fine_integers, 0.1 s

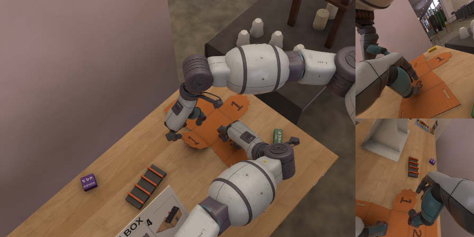R 788 -270 100, -13 -22 -97, 48 84 -25, 37, tips 22 19 142, 23 98 142, 8 54 93. L 660 -337 29, 37 -10 -92, -89 24 -39, 16, tips 23 -40 153, 30 -76 155, 6 -77 154. Base. Camera 435 213 1192, 32 -40 -86, -85 -51 -8
78833,-26999,9974,-7860,-29458,3771,3677,2247,1882,14186,2267,9766,14250,830,5433,9272,65975,-33667,2911,-17476,22697,-4592,1623,2264,-3987,15283,2972,-7620,15479,592,-7680,15435,0,0,0

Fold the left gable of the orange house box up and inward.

78522,-27563,9086,-7690,-29315,4086,2152,2228,1839,14201,2429,8623,14193,831,5437,9325,66102,-33705,1609,-17413,22664,-4506,3640,2016,-1974,15565,2969,-7608,15440,594,-7705,15446,-8,-2,0
